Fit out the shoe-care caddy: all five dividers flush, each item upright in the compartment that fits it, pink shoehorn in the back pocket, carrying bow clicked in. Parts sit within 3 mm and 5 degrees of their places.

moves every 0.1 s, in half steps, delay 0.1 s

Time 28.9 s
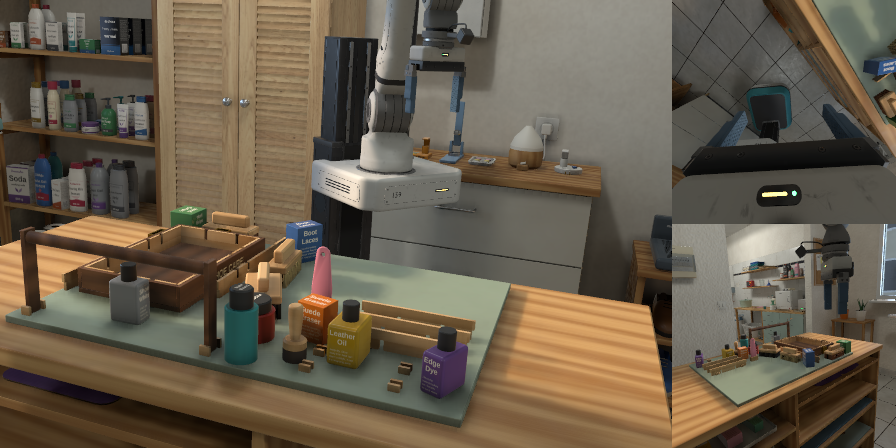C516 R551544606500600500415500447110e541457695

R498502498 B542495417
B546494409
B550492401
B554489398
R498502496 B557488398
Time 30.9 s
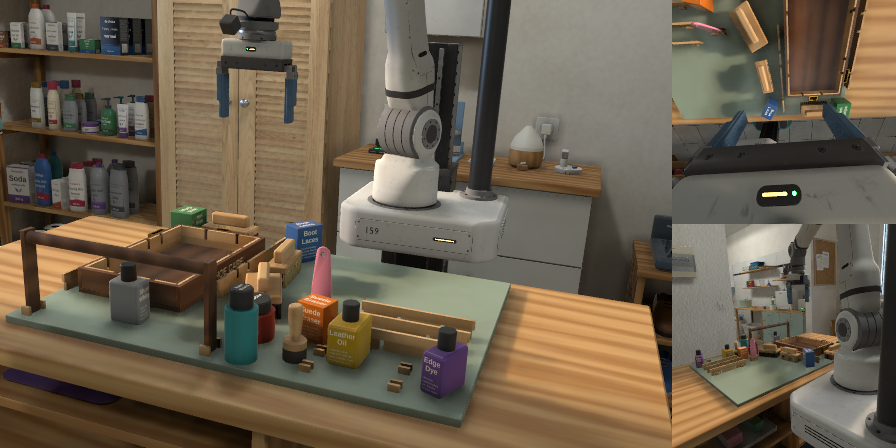C516 R466544543500600500405500531110e527457608

hold
hold
R500500500
hold
hold
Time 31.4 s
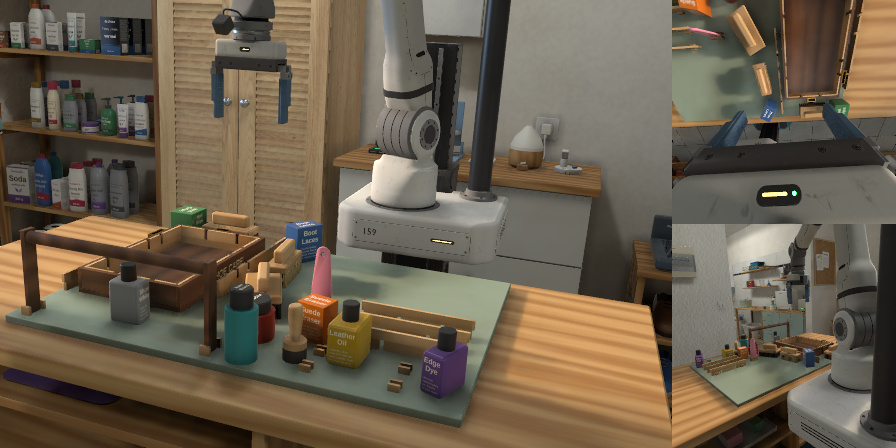C516 R465544542500600500405500532110e526457607

hold
R480508500 B500500500
R456520500
R426540499
R410558500500502500500
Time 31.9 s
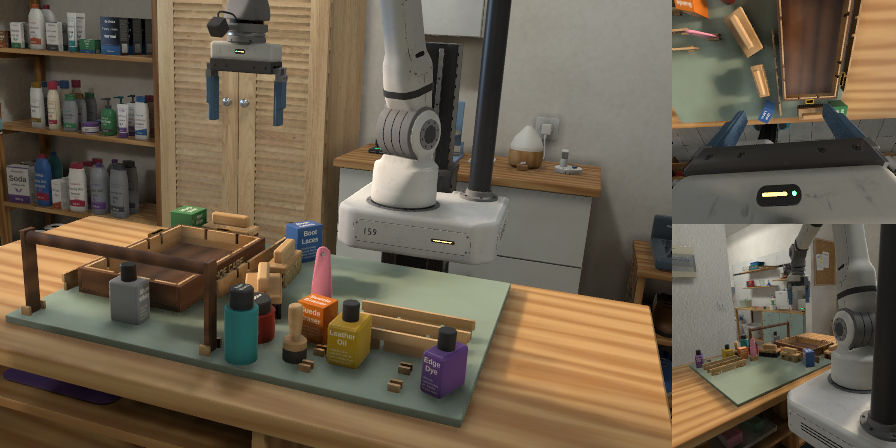C516 R461545542500600500405500532110e524457605

R402570501
R402574501500502502460
R404574501500500502460
R406576500498500502460
R403578499498502502460
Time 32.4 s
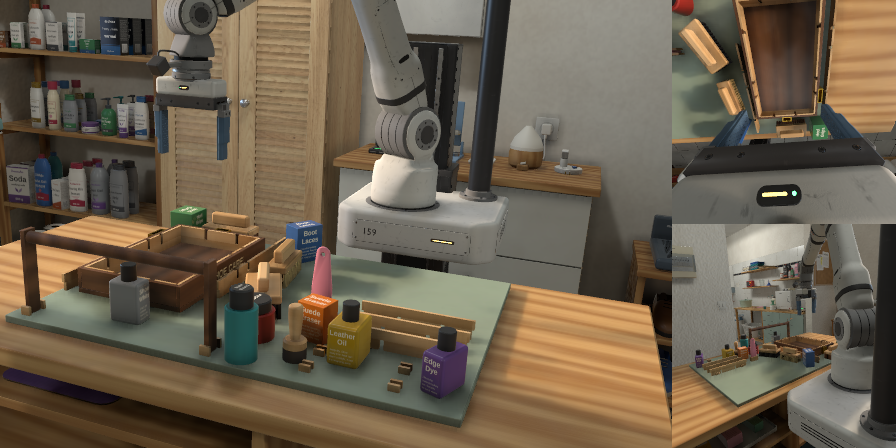C516 R438562542500600501405500533100e505465594

R405580498500502502460
R408580500500502502460
R412580500500500502460
R430568500498500500460
R450552500498500500460
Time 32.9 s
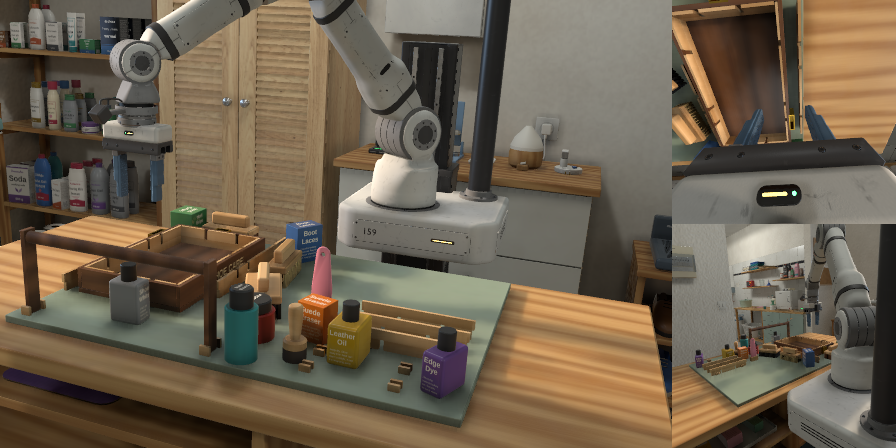C516 R415582542500600500406500534055e484480586

R472530501500500502467
R486518499
R496508498
hold
hold
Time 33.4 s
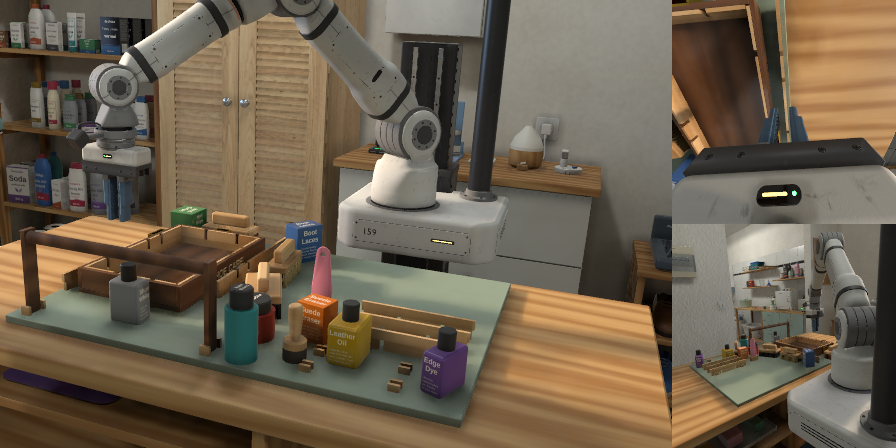C516 R407591542500600500406500533013e477487584

R500500500
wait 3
R496506496500502500500
R493518493
R493546493
R498568496
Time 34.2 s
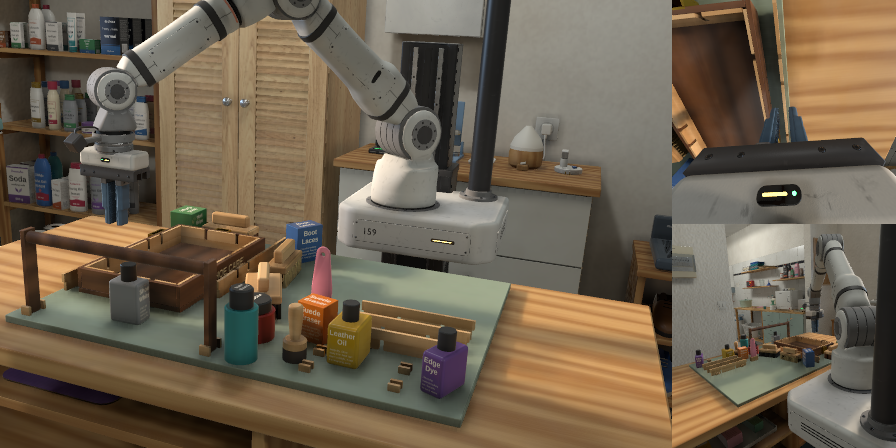C516 R406593541500600500406500534013e476488583

R500566500
R500550500
R500536502
R500528500
R500518500
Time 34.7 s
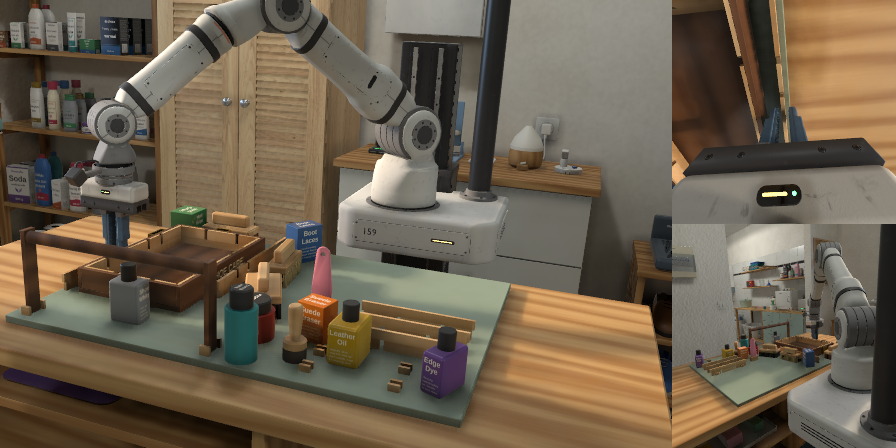C516 R406607541500600500406500534013e472494581

R500508500
hold
hold
R500500500500500498487
hold
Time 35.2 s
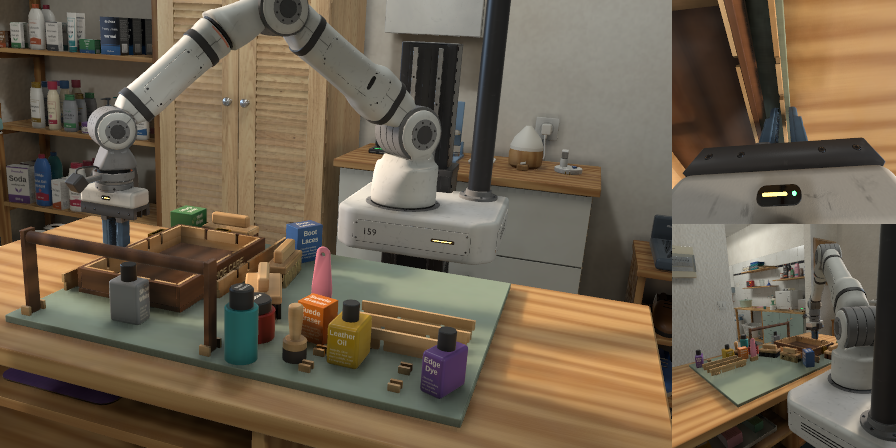C516 R406609541500600500406500534013e471495580

R500500500500500500500
hold
hold
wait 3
R500484500
R500464502
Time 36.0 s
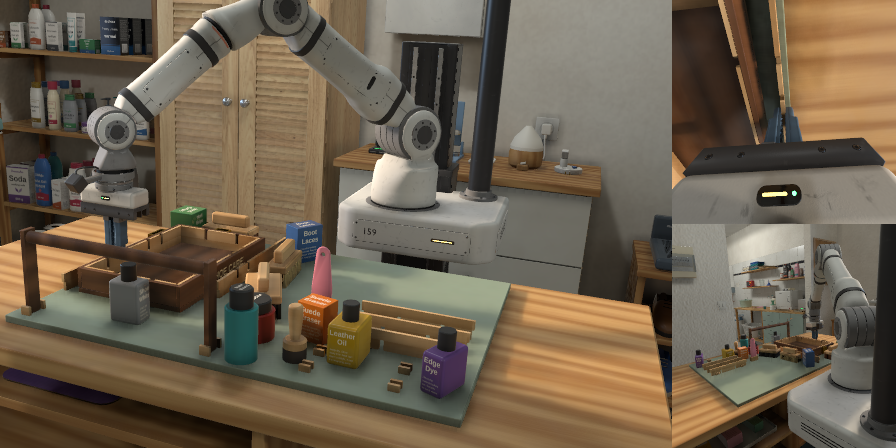C516 R406609541500600500406500534004e471496580

R500438502
R502424502500504500500
R506434497500522500500
R512458497500544500500
R516480497500558498500
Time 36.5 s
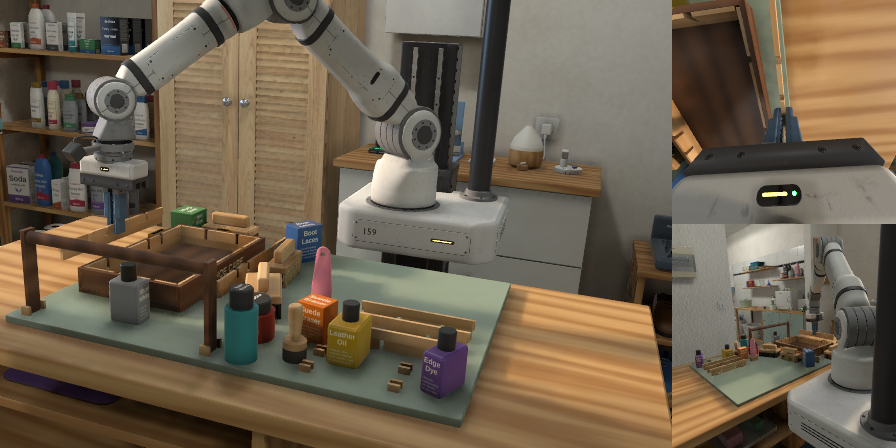C516 R407595541500600500408500539004e476489583

R516488497500560500500
R516494497500560500500
R516496495500562500500
R516496495500562500500
R516496495500562500500
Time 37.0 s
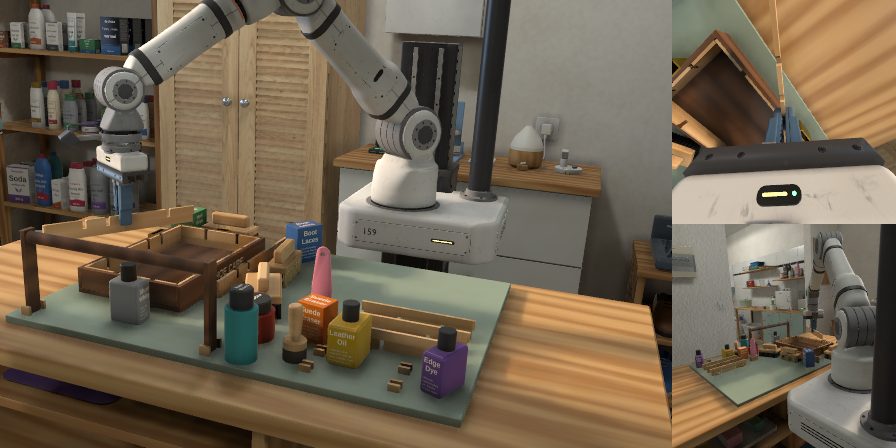C516 R411592540500600500440500580004e479486583

R518496496500562500500
R516498497500562500500
R516498497500562500500
R516498497500560500500
R518498496498560500500
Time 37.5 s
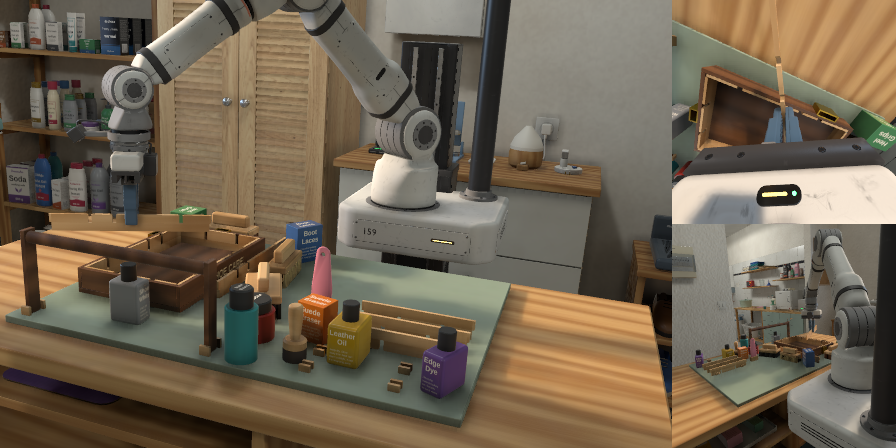C516 R414591539500600501491499600004e481484583

R516498495498562500500
R516498495500562500500
R516500497500562498500
R516502497500562500500
R516500497500562500500
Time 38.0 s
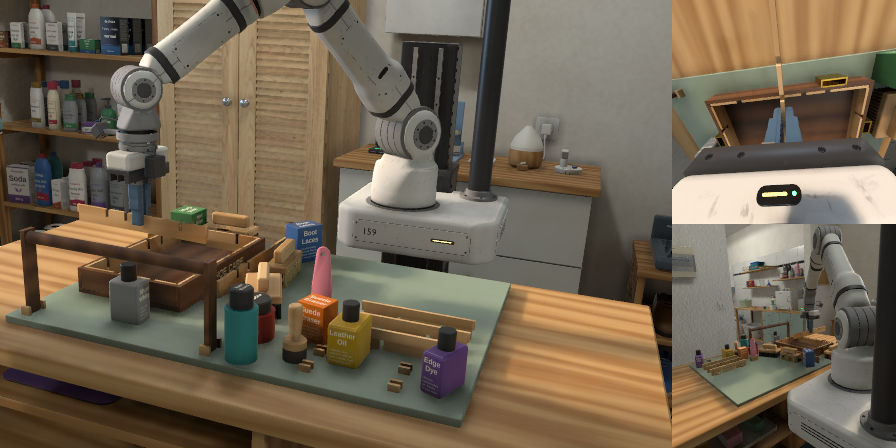C516 R419591537500600500543499590004e484482583

R516500495500562500500
R518500494500562500500
R518502496500562500500
R516500497500560500500
R516502497500560500500
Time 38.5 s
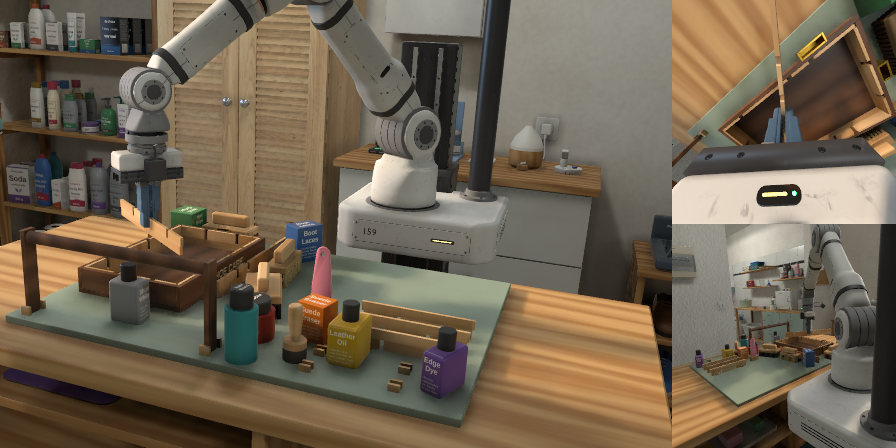C516 R423591536500600500584499555004e486481582

R516502497500562500500
R516504497500562500500
R516504495500562500500
R516506495500562500500
R516508497500560500500
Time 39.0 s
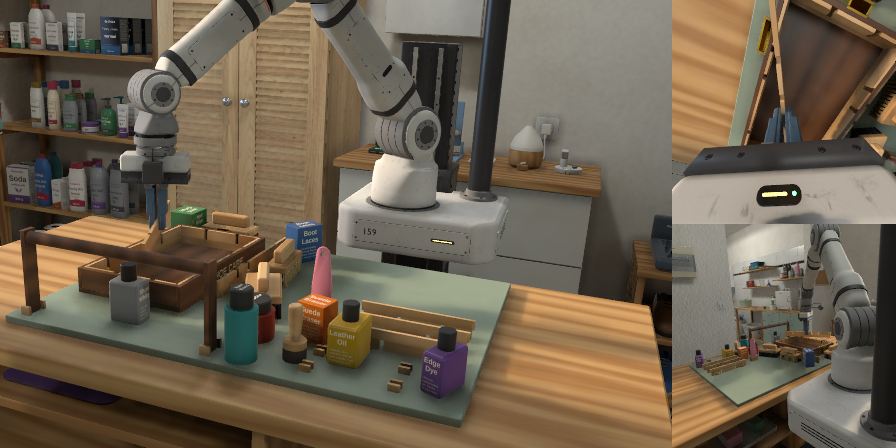C516 R427592535500600500600499504004e487480582

R514508497500548500500
R510510497500536500500
R506510497500520500500
R502512500500510500500
R500508502
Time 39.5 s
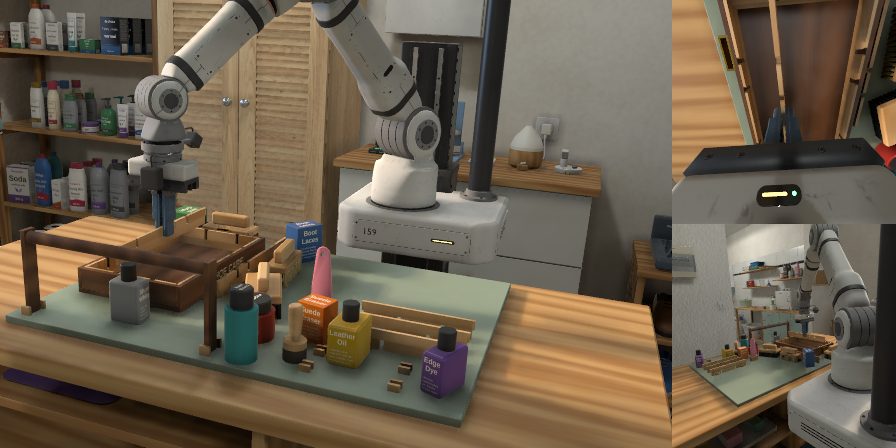C516 R430594535501600501594500467004e488480581

hold
hold
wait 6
R500502500
R500504502
R500506502
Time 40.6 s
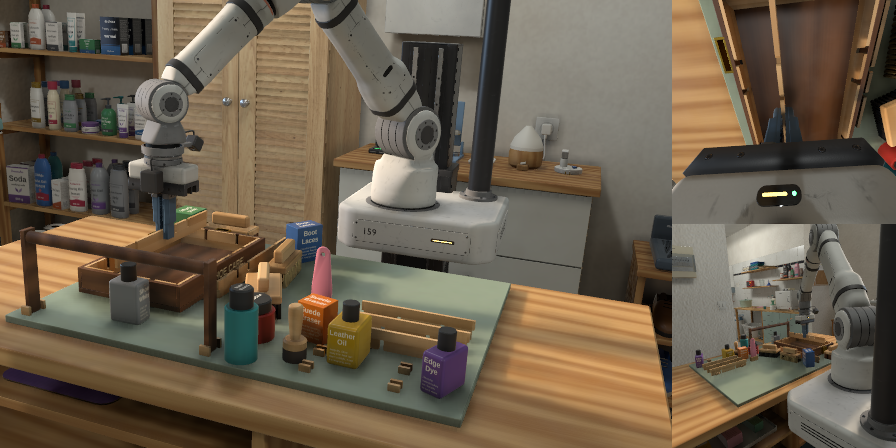C516 R430596535501600501594500465004e488480580

R500508502
R500510500
R502512500
R502512500
R500512500
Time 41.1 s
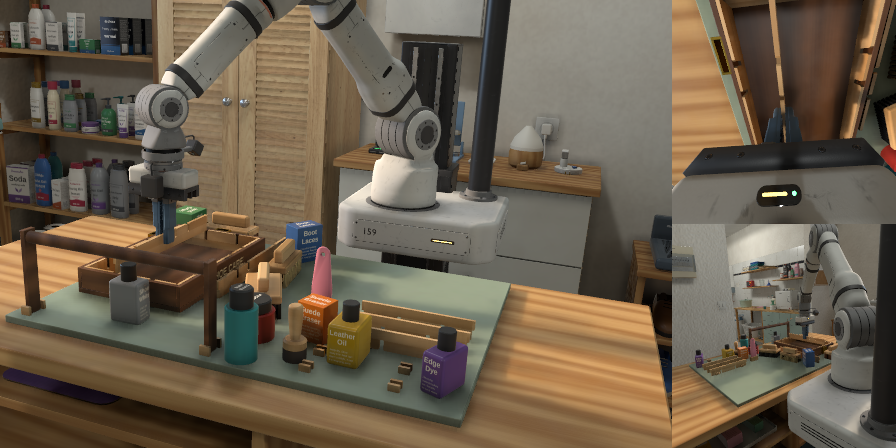C516 R430598535501600501594500465004e487481580

R500512500
R500510500
R500506500
R500504500
R500506500
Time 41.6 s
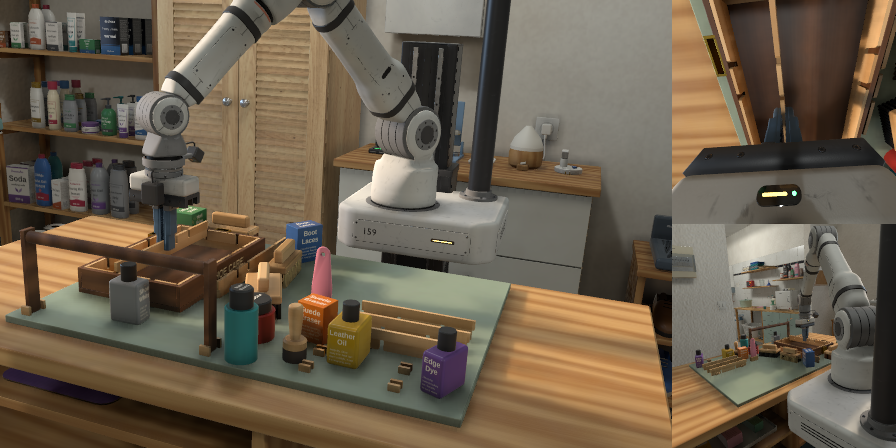C516 R430601535501600501594500465004e486482579

R500506500
R500506500
R500506500
R500506502
R500508502
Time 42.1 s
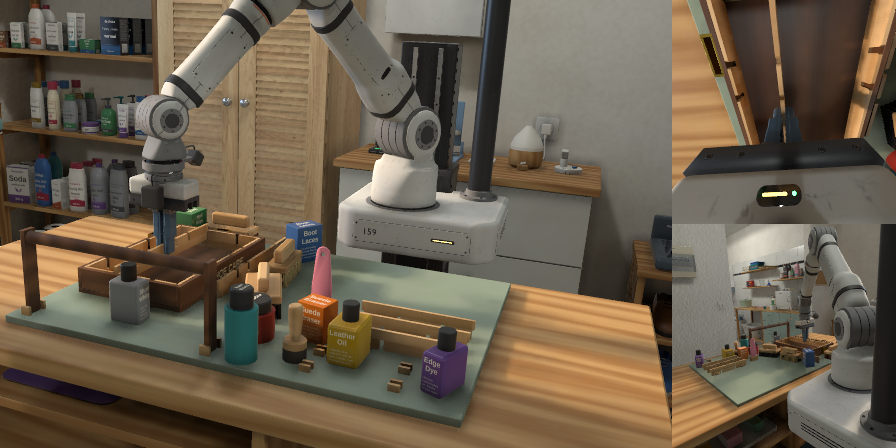C516 R430602535501600501594500465004e485483579

R500510500
R500512500
R500510500
R500508500
R500506500
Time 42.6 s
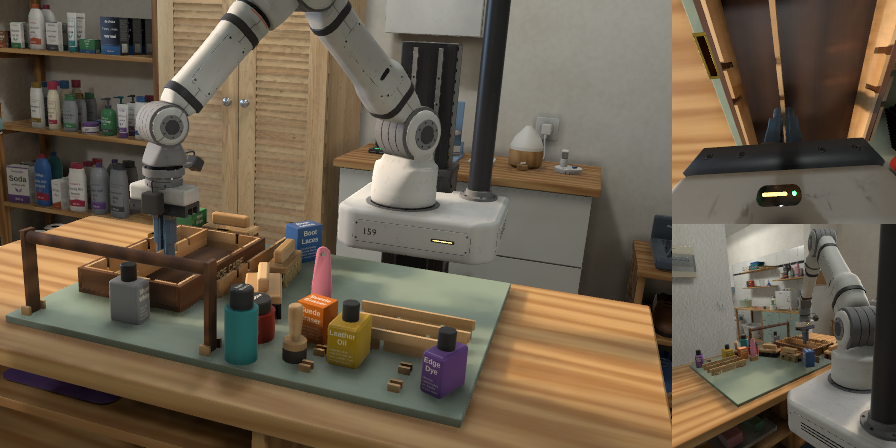C516 R430605535501600501594500465004e484484578

hold
hold
hold
R500500500500500500513
hold
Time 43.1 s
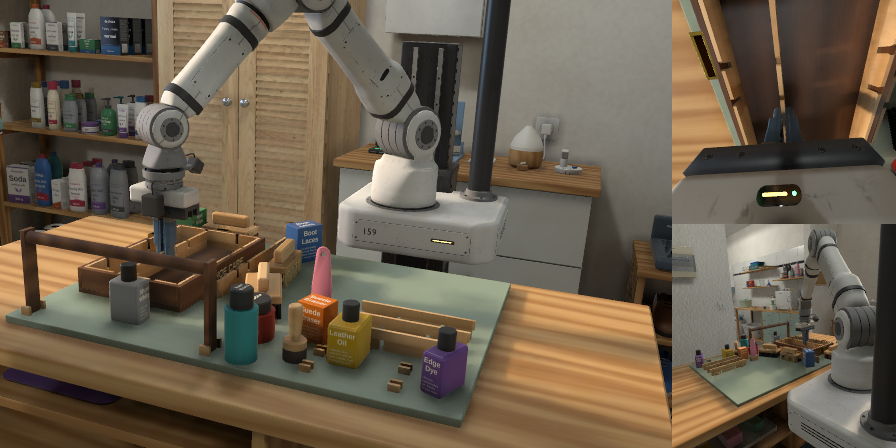C516 R430606535500600500594500465004e484485578

hold
hold
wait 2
R500478500
R504454504
R526442520
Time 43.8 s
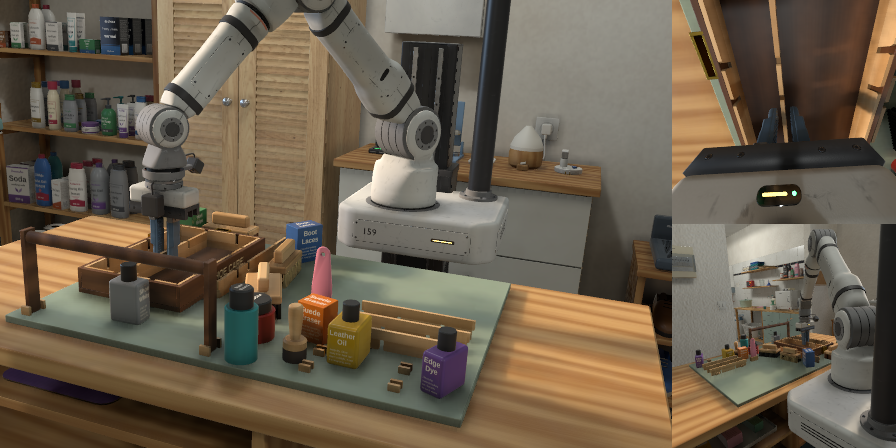C516 R430605535501600501594500465017e485484578

R554448539
R575466556
R588482562500500500497
R592496566500498500500
R594498568
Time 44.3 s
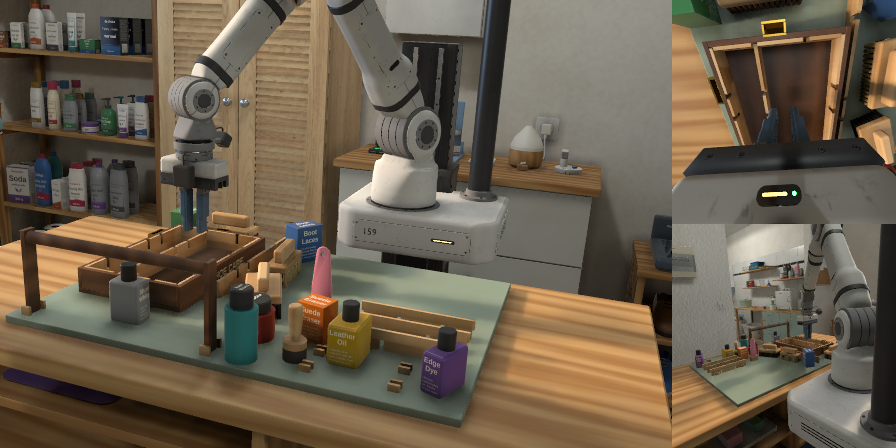C516 R443594545500600500594500465017e497472587

R594502568
R594504568
R592508568
R590512564
R573514554
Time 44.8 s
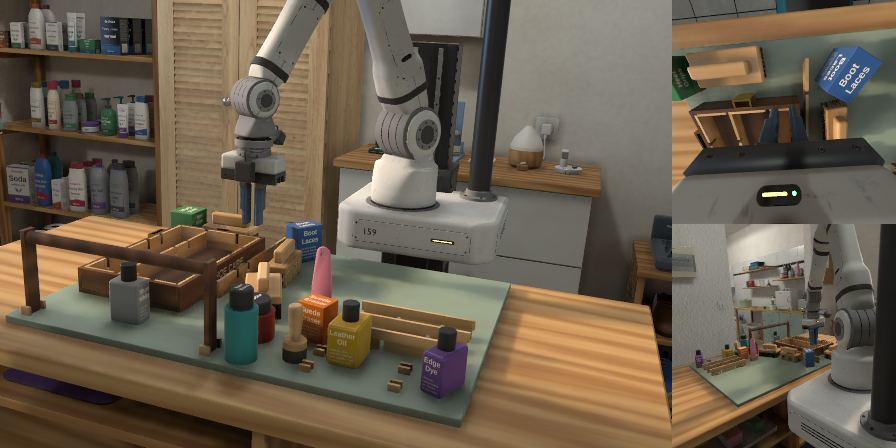C516 R467595562500600500594500466014e511462598

R554514537500498498500
R530512521
R515510511
R504506504
hold
